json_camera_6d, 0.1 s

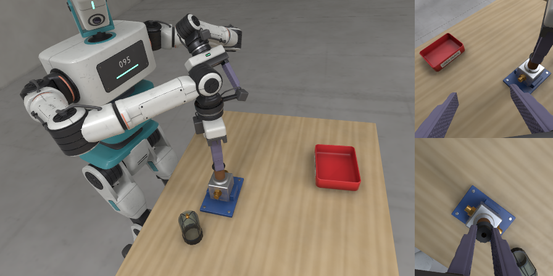R 30 68 812, 13 77 63, 17 61 -78, 24. L 67 -116 906, 49 87 6, -79 47 -41, 90. Base. Camera 713, -13 -77 -63
{"right": {"position": [0.030, 0.068, 0.812], "rotation": [0.976, -0.210, 0.052, 0.171, 0.607, -0.776], "gripper": 0.024}, "left": {"position": [0.067, -0.116, 0.906], "rotation": [0.382, -0.152, -0.912, -0.785, 0.467, -0.406], "gripper": 0.090}, "base": [0.000, 0.000, 0.000]}

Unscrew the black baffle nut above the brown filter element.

{"right": {"position": [0.029, 0.068, 0.812], "rotation": [0.977, -0.204, 0.056, 0.172, 0.610, -0.773], "gripper": 0.036}, "left": {"position": [0.067, -0.116, 0.906], "rotation": [0.381, -0.152, -0.912, -0.785, 0.468, -0.406], "gripper": 0.090}, "base": [0.000, 0.000, 0.000]}
